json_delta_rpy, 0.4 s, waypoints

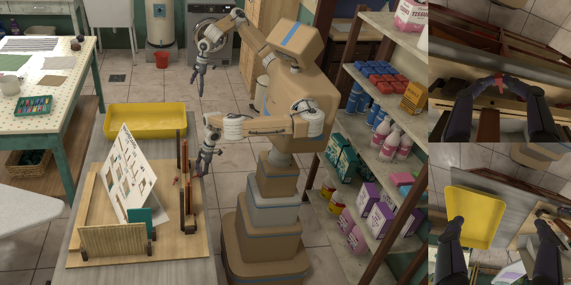R 422 -299 297, 19 6 -98, -26 97 1, 126, tips 0 -74 146, 0 74 147. L 432 88 35, 23 9 -97, -34 94 0, 9, tips 0 12 145, 0 -14 146. Base. Camera 558 1317 1173, -12 -79 -61, -99 12 4

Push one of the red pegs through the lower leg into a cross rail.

{"right": {"position": {"x": 0.5, "y": 0.6, "z": 0.0}, "rotation": {"roll": -0.1, "pitch": 0.0, "yaw": 0.0}, "index": {"index_x": 0.0, "index_y": -0.1, "index_z": 0.0}}, "left": {"position": {"x": -15.1, "y": 42.1, "z": 30.0}, "rotation": {"roll": -2.8, "pitch": 0.3, "yaw": -4.7}, "grip": 0.00, "thumb": {"thumb_x": 0.0, "thumb_y": -21.0, "thumb_z": -11.0}, "index": {"index_x": 0.0, "index_y": 32.0, "index_z": -17.0}}}
